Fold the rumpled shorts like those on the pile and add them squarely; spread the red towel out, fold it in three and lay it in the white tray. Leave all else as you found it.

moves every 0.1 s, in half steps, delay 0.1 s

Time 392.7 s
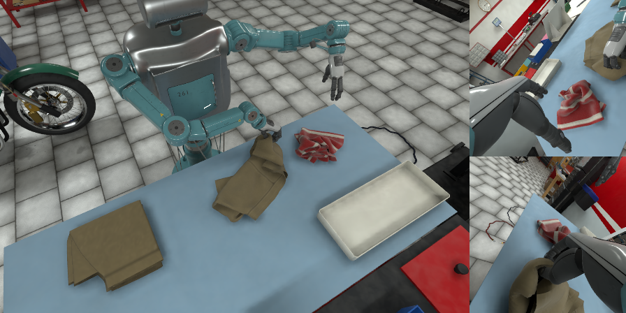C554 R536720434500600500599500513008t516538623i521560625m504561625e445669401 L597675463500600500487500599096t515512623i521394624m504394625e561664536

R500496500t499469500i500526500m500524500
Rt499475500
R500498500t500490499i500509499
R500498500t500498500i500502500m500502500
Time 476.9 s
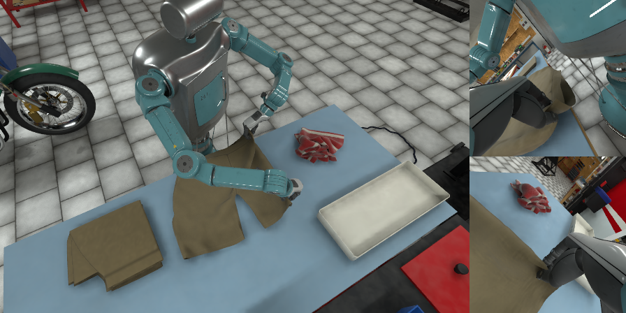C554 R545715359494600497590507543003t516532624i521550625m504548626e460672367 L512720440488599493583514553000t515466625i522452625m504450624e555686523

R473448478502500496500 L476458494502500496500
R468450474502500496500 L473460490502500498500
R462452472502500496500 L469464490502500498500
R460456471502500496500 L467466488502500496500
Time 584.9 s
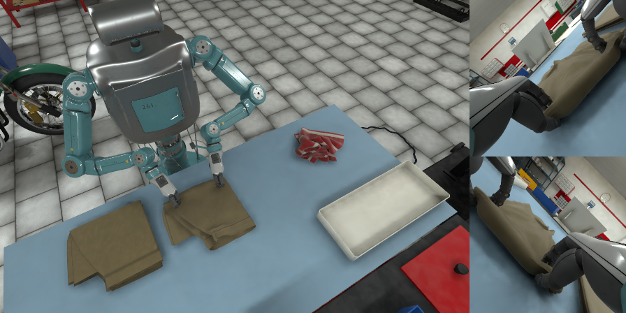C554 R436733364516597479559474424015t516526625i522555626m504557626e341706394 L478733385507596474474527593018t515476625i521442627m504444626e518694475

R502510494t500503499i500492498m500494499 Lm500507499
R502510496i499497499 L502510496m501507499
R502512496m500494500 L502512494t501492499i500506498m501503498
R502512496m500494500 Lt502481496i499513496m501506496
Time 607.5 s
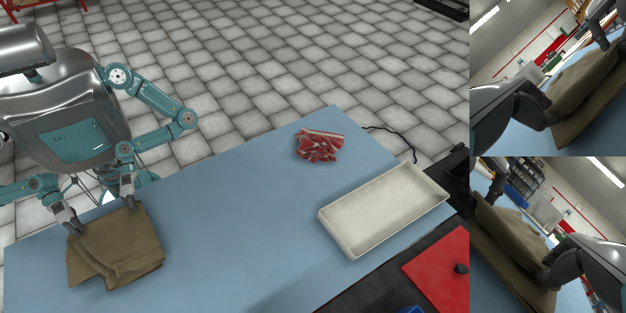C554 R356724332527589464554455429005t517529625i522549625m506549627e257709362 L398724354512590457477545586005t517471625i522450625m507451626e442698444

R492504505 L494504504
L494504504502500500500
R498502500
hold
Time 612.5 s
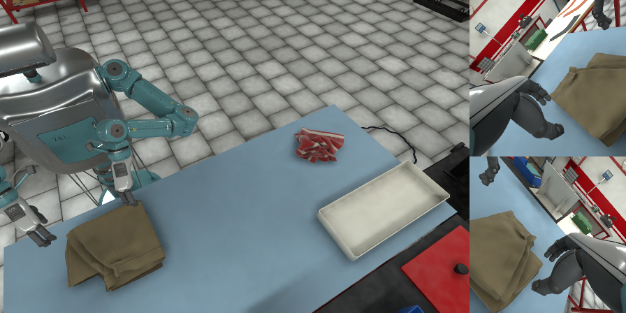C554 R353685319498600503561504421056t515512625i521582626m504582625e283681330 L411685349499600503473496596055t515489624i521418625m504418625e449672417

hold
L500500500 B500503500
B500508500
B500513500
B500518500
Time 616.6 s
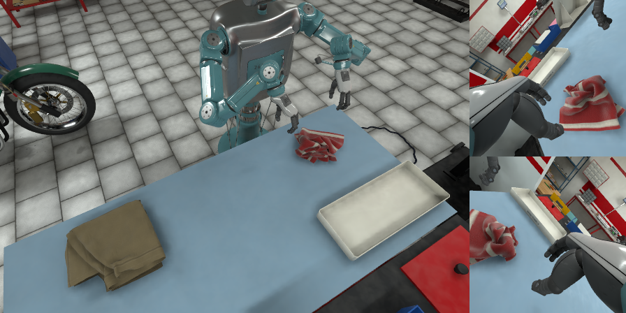C554 R548685424498600503562504421056t515512625i521582626m504582625e476681434 L605685455499600503473497596055t515489624i521418625m504418625e642672523

B499518500
B500512500
B500507500
hold
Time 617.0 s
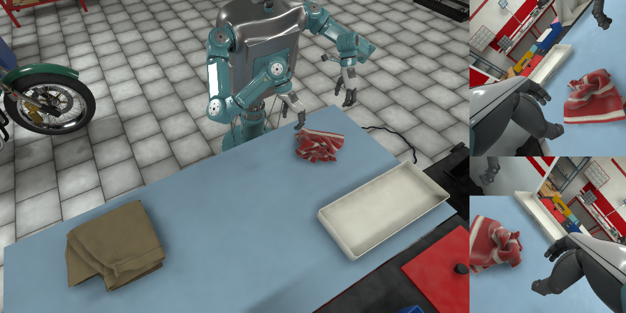C554 R554685428498600503562504421056t515512625i521582626m504582625e483681438 L612685458499600503473497596055t515489624i521418625m504418625e649672527

hold
hold
hold
hold
hold
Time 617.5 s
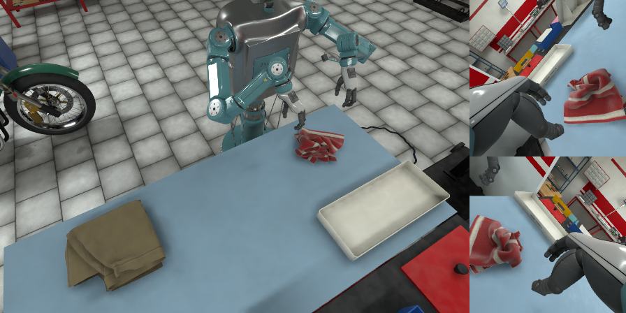C554 R554685428498600503562504421056t515512625i521582626m504582625e483681439 L612685458499600503473497596055t515489624i521418625m504418625e649672527

R500506506 L506512494500504500500
R499512510498500498500e486500499 L513526487498510500500
R499520516496500498500e474496496 L521540481496516500500
R499524520496500498500e472494496 L523550479496520500500
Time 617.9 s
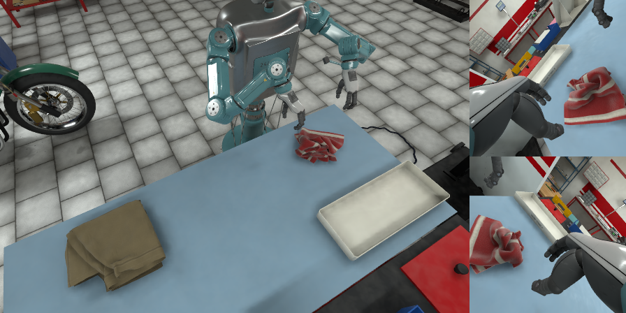C554 R554687429499600502562502421056t515512625i521582626m504582625e482682439 L613689457499600502477497597055t515489624i521418625m504418625e650673528

R498528524496500496500e472494498 L525560478496524500500
R498530524496502496500e470494498 L526566476496526500500
R498532524494502496500e474496500 L523568477494526500500
R498532524494500496500e480506507 L521570479494526500500
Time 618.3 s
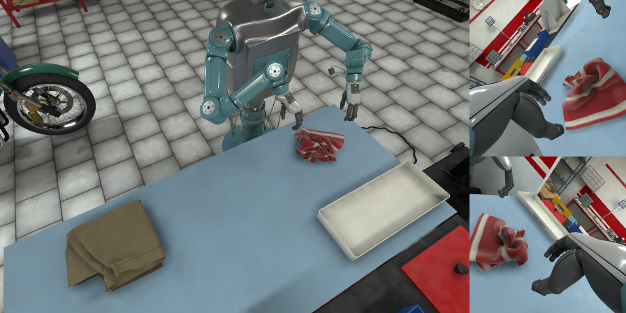C554 R554693434501600498561498421056t515512625i521582626m504582625e476680438 L619702452500600500495500600055t515489624i521418625m504418625e651678535

R498534524496500496500 L515572483494526500500
R499534522496500496500 L513572487496526500500
R499534522496500496500 L509572491496524500500
R499532522496500498500 L506570494496522500500
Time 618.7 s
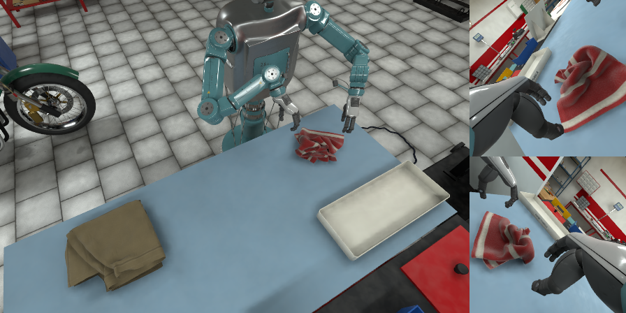C554 R554700439504600495561493421056t515512625i521582626m504582625e473683440 L622717448499600497514503599055t515489624i521418625m504418625e650683540

R499530518496500498500 L502566496496516500500
R499526516 L500560498498508500500
R499522512498500498500 L498550498500504500500
R499516508 L498536498
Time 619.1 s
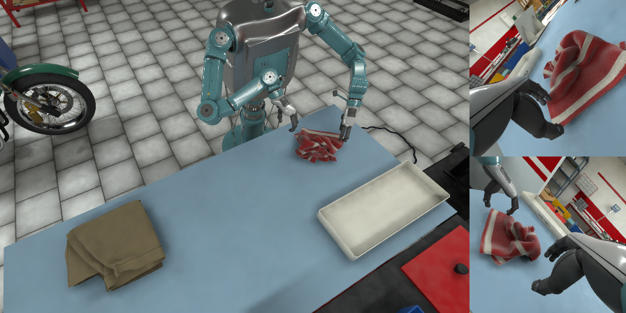C554 R554706443506600492561490421056t515512625i521582626m504582625e471687443 L622731447499600495524505597055t515489624i521418625m504418625e648687542

R500510504 L498520500500502500500
L500508500
hold
hold
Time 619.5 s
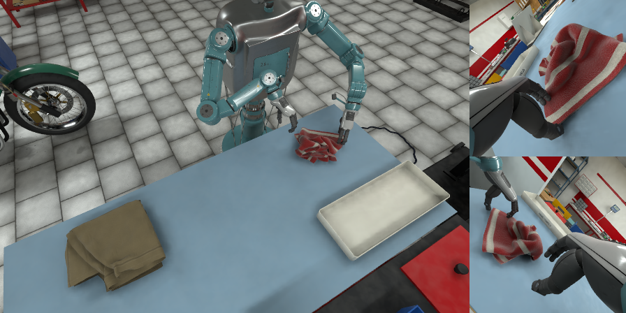C554 R554708444507599492561490421056t515512625i521582626m504582625e470689444 L622734447499600495525505597055t515489624i521418625m504418625e647689542

Lt500497500i500503500m500503500
Lt500495500i500505500m500505500
Lm500505500
Lt500496500i500505500m500505500
Lt500496500i500505500m500505500
Lt500496500i500505500m500505500
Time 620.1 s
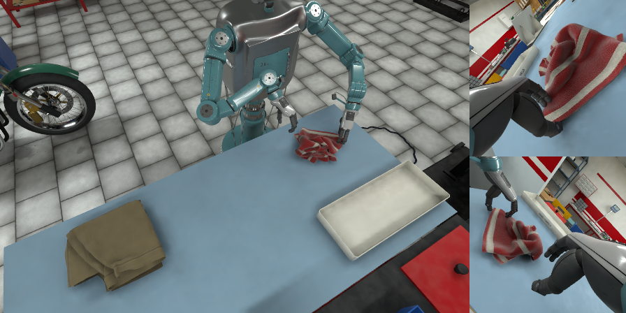C554 R554708443507599492561490421056t515512625i521582626m504582625e470689444 L622734447499600495525505597045t515484624i521423626m504424625e647689542

Lt500496500i500505500m500505500
Lt500496500i500506500m500505500
Lt500496500i500506500m500505500
Lt500496500i500506500m500505500
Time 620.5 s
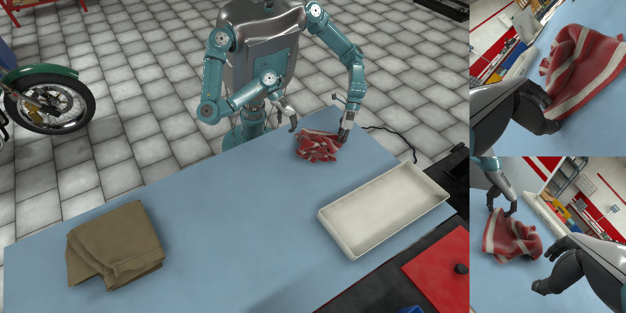C554 R554708443507599492561490421056t515512625i521582626m504582625e470689444 L622734447499600495525505597033t515479624i521431626m504431625e647689542

Lt500496500i500506500m500505500
Lt500496500i500506500m500505500
Lt500496500i500506500m500505500
Lt500495500i500506500m500505500
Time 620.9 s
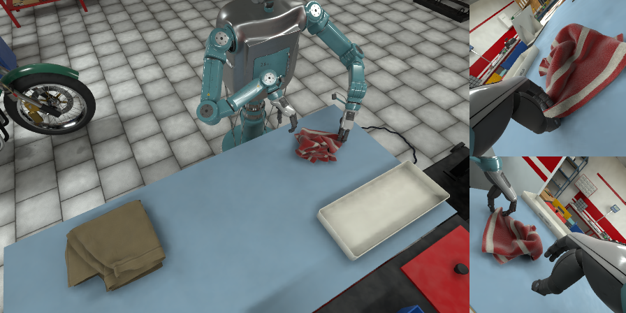C554 R554708443507599492561490421056t515512625i521582626m504582625e470689444 L622734447499600495525505597024t515475624i521436626m504436625e647689542

Lt500495500i500506500m500505500
Lt500495500i500507500m500505500
Lt500495500i500507499m500505500
Lt499495500i500507499m500505500
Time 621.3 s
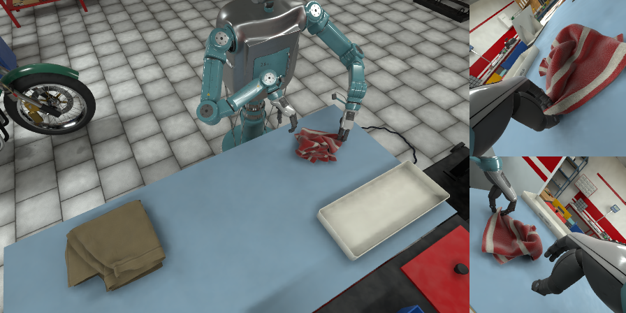C554 R554708443507599492561490421056t515512625i521582626m504582625e470689444 L622734447499600495525505597012t516470624i521443626m504442625e647689542

Lt499495500i500507499m500505500
Lt500495500m500505500
Lt500494500i500506499m500505500
Lt500492499m500506499
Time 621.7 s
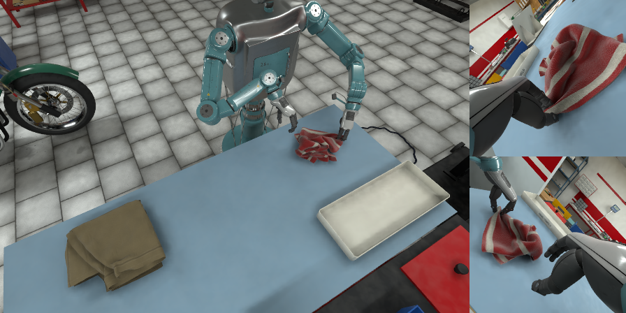C554 R554708443507599492561490421056t515512625i521582626m504582625e470689444 L622734447499600495525505597004t515467625i521448626m504447626e647689542

Lt500497499i500505498m500506499
L500502500t501484495i499510496m500505497
Lt502473490i498516493m501508495
Lt504464485i497520490m501510494
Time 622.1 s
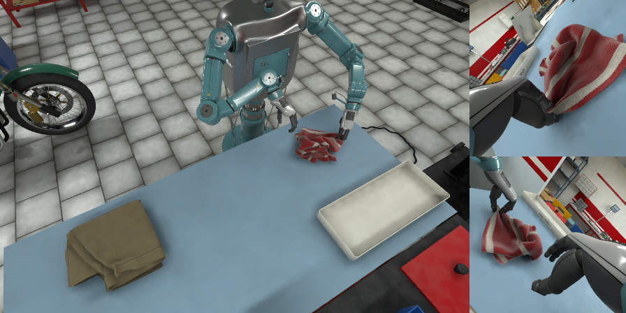C554 R554708443507599492561490421056t515512625i521582626m504582625e470689444 L622734447499600495525505597001t515467626i521452625m504450625e647689542

hold
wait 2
L500502498
hold
hold
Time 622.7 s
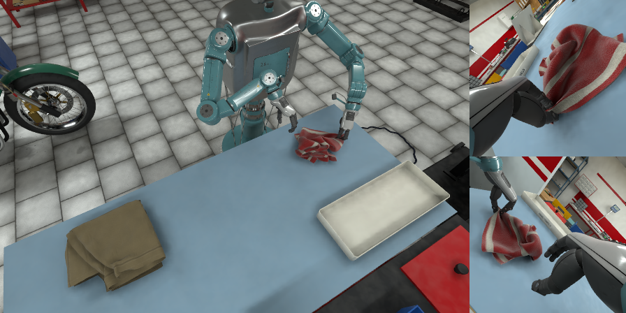C554 R554708444507599492561490421056t515512625i521582626m504582625e470689444 L622734447499600495525505597000t516465625i522450625m502452625e647689542

R500500500
L498502498
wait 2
L500502500500500502500
hold
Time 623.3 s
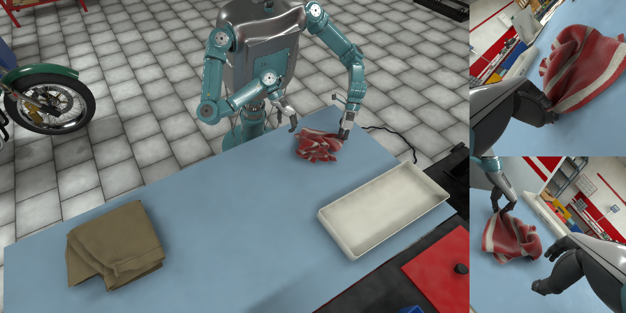C554 R554708444507599492561490421056t515512625i521582626m504582625e470689444 L622734447499600495525505597000t516465625i522450625m502452625e647689542

L500502498
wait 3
L500504498
hold
hold
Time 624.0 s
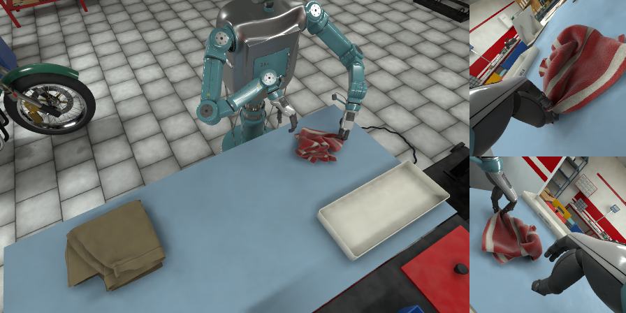C554 R554708444507599492561490421056t515512625i521582626m504582625e470688444 L622734446498600495525505597000t516465625i522450625m502452624e646689542

hold
hold
R500500500
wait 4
L500494500500498500500
L500482500500496500500
L502468500500496498500
L502458502500494498500
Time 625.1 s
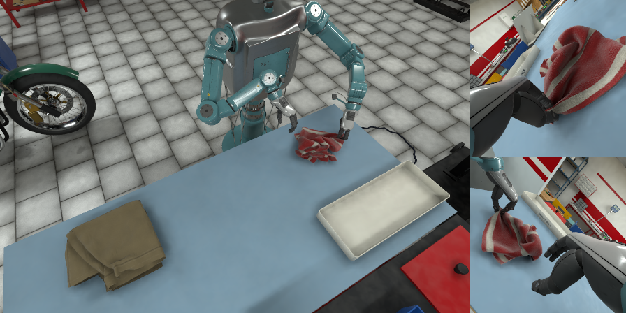C554 R554708444507599492561490421056t515512625i521582626m504582625e470689444 L622733446498600495524505597000t516465625i522450626m502452624e647688542

L502452504500490500500
L500450506498484500500
L497448510498480500500
L497450516498476500500
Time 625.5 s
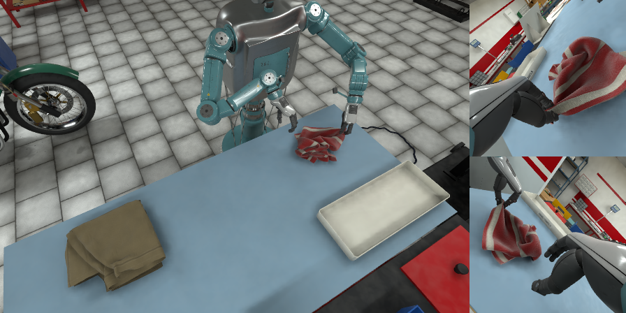C554 R554708444507599492561490421056t515512625i521582626m504582625e470689444 L622722447500600494515506599000t516465625i522450626m502452625e649686542

L497450520498476500500
L493452524498476500500
L490452527498476500500
L490454531500476500500
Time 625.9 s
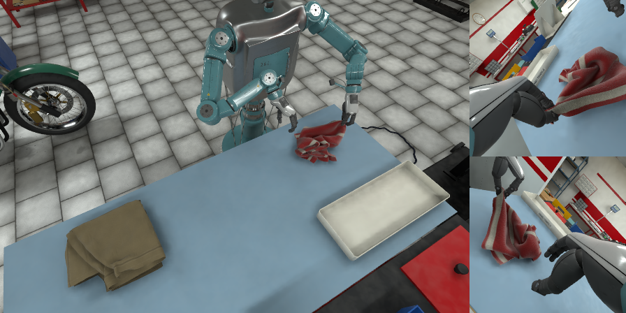C554 R554708444507599492561490421056t515512625i521582626m504582625e470689444 L621713451501600493499507600000t516465625i522450626m502452625e650684543

L490460531500478500500
L490464529498480500500e508488501
L490472525498484500500
L493478520500490500500
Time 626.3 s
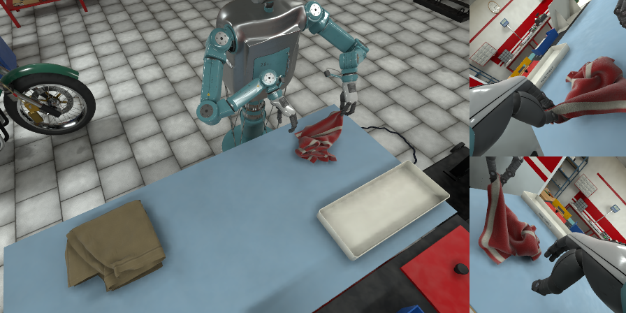C554 R554708444507599492561490421056t515512625i521582626m504582625e470689444 L619704458502600492483509598000t515465625i522450625m502452625e651683544

hold
L500496504500498500500
L500500500
hold
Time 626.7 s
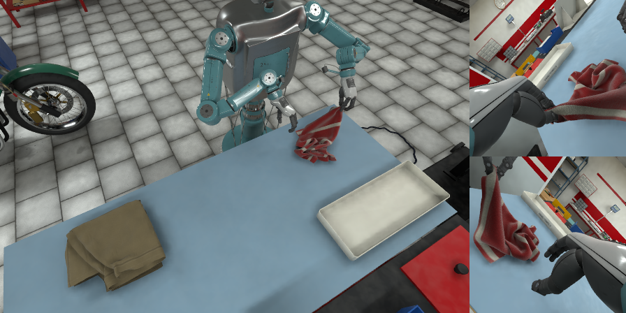C554 R554708444507599492561490421056t515512625i521582626m504582625e470689444 L618701460502600491478509597000t515465625i522450625m502452625e652682544

hold
hold
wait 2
R507504508t500504500i500497500m500497500
R517506519500502500500t500510500i500491500m500491500
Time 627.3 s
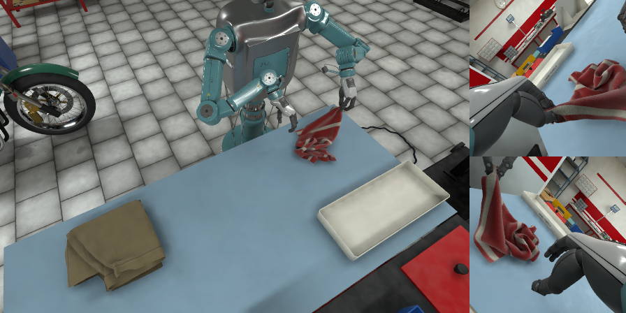C554 R554708444507599492561490421055t515512625i521582626m504582625e471689444 L618701460502600491478509597000t515465625i522450625m502452625e652682544

R526510530t500512500i500488500m500488500
R534514534500502500500t500504500i500495500m500495500
R538518536498504500500t501508498i500495499m500498499e554516509
R538522534t500501500i500497500m500498500
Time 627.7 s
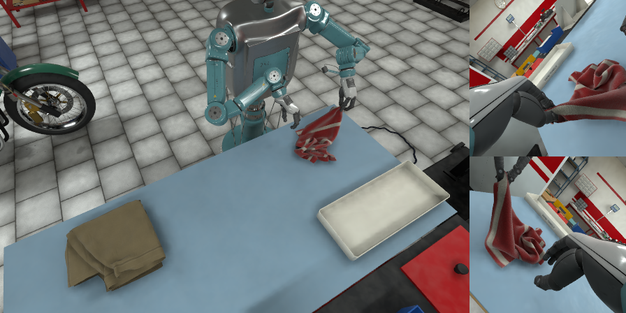C554 R560710450506599492559490420037t515521625i521572626m504573625e478692446 L618701460502600491478509597000t515465625i522450625m502452625e652682544

R536524532500504500500t500503499m500499500
R534528530t501511497i500491498m500495499
R530530526500504500500t500501500i500499500m500499500
R527534520t500503500i500497499m500499500
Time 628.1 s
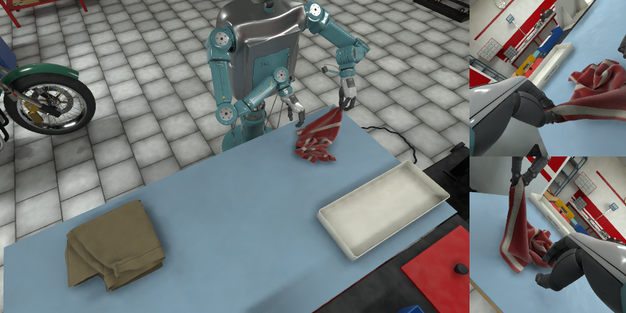C554 R567716457506599491557489419024t516528623i521566624m504570624e488696449 L618701460502600491478509597000t515465625i522450625m502452625e652682543

R523534515500504500500t500508499i500494499m500497500
R521536513t500498500i500501500m500501500
R517538509500502500500t500504499i500498500m500498500
R514540505t500493502i500506502m500500501e501508508
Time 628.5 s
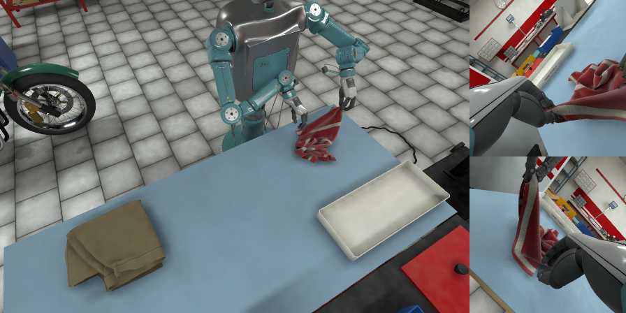C554 R572723460505599491555490417020t515531623i521564624m504569625e493699453 L618701460502600491478509597000t515465625i522450625m502452625e652682543

R514540501i500504501
R512538497t500495501
R508534495
R504526494
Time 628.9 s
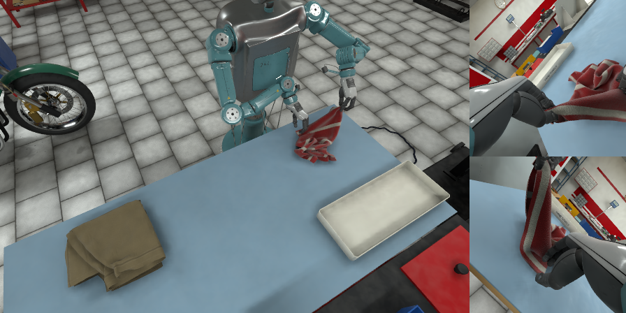C554 R575732460505599491555490417027t515526624i521568625m504568625e493701455 L618701460502600491478509597000t515465625i522450625m502452625e652682544

R502516496
hold
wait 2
R500502498t500503500i500497500m500497500
R502502496t500505500i500495500m500495500
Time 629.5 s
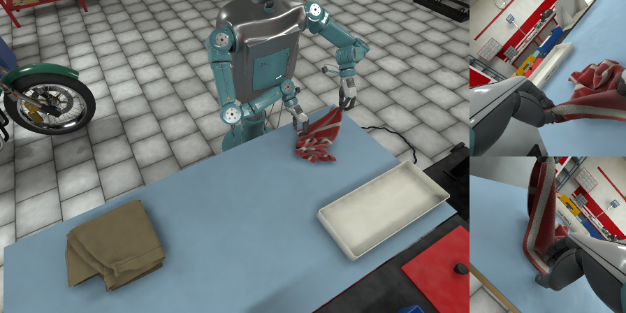C554 R575734459505599491555490417028t515525624i521568625m504568625e492702456 L618701460502600491478509597000t515465625i522450625m502452625e652682544

R502502494i500495500m500495500
R502504494t500504500i500495500m500495500
R502504494t500504500i500495500m500495500
R502504494i500495500m500495500
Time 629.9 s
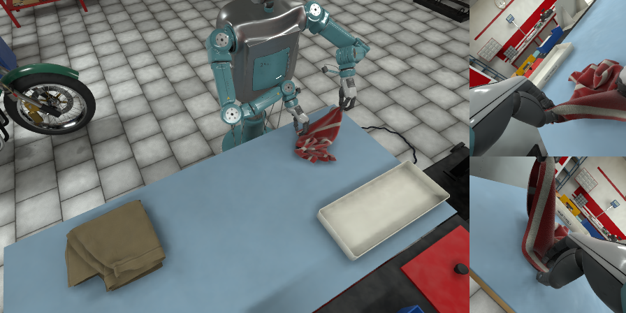C554 R576734458506599491555489417018t515529624i521563626m504562626e492702455 L618701460502600491478509597000t515465625i522450625m502452625e652682544

R502504494t500504500i500494500m500494500
R502504494t500504500i500494500m500494500
R502504494t500504500i500494500m500494500
R502506496t500504500i500494499m500494499
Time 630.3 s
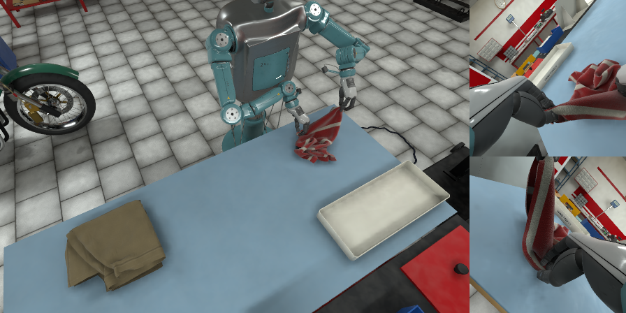C554 R577734457506599491555489417008t515533624i521556626m504556626e493701455 L618701460502600491478509597000t515465625i522450625m502452625e652682544

R502506496t500504500i500494499m500494499
R502506496502500500500t500504500i500494499m500495500
R502506496t500506500m500495500
R502508494t500507500i500495499m500495500
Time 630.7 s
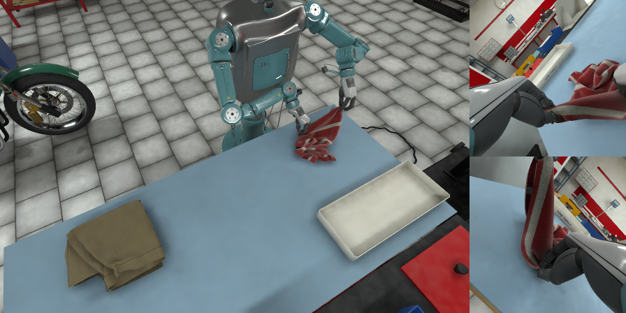C554 R577734456506599492555490417001t515534625i521551626m504550626e493701455 L618701460502600491478509597000t515465625i522450625m502452625e652682544

Rt501509498m500498499
Rt502521493i498487495m500494497
Rt504532487i497481491m501490495
Rt504534485i497479490m501488494
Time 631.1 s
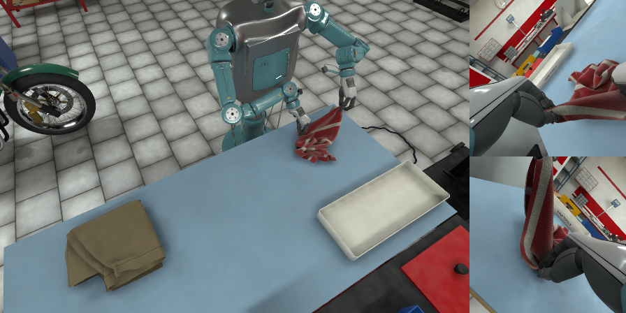C554 R578734456506599492555490417000t514535626i521549625m504549626e493701455 L618701460502600491478509597000t515465625i522450625m502452625e652682544

Rm501489494
hold
Rt505534485
Rt506534485
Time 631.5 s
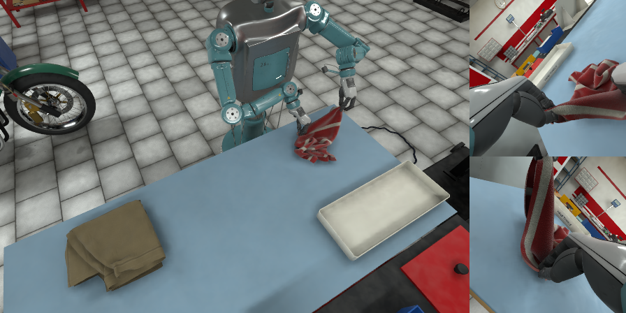C554 R578734456506599492555490417000t513536625i521545624m503547625e493701455 L618701460502600491478509597000t515465625i522450625m502452625e652682544

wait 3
R490498497 L500496500
R482484495498500500500 L498490498
R478468495498498500500e485486483 L496482498500498500500
R476456493498498500500e485480479 L494478498498498500500
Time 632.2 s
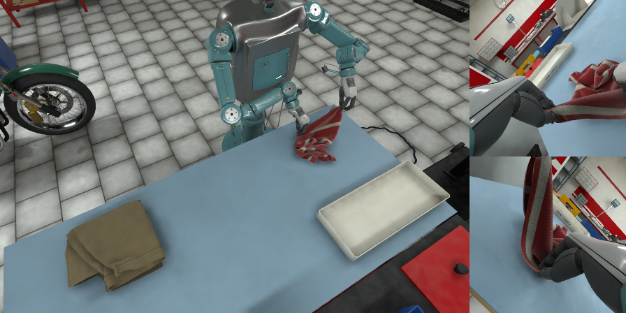C554 R576732455506599491555489417000t513537625i521545624m502547625e491700453 L618699460502600491478509597000t515465625i522450625m502452625e652681542

R475448490496498500500e483480479 L494474498
R473442488496498498500e483480479 L494472498498498500500
R475440486496498498500 L494472498496498500500
R477440483 L492472496494498500500
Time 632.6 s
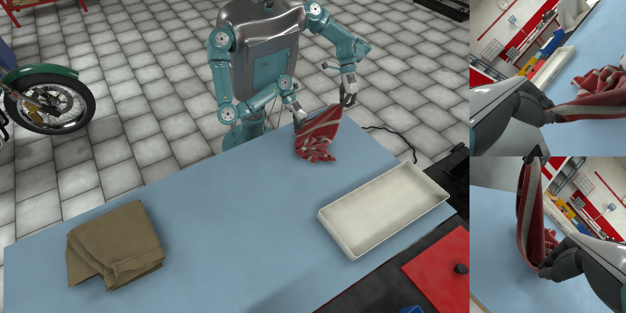C554 R571722454507599489556487418000t513537625i521545624m502547625e488697450 L617694460503599490477510597000t515465625i522450625m502452625e652680540

R479442483498498498500 L494470496494498500500
R479442479496498498500 L494470496496498498500
R479442477496498498500 L494472494496498498500
R484440475496498498500 L494472494496498498500
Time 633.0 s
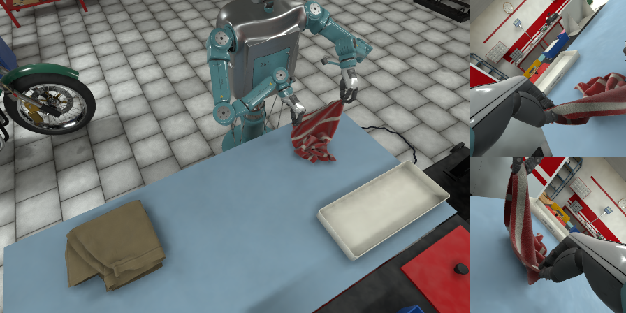C554 R566710450509599487557484419000t513537625i521545624m502547625e486692446 L616688459504599486475514596000t515465625i522450625m502452625e651678537

R486440473e494466476 L494472494496496500500
R488440471496500498500 L494470494494496500500
R488442469496500498500 L495470492
R488442467496498498500 L495470492496498498500
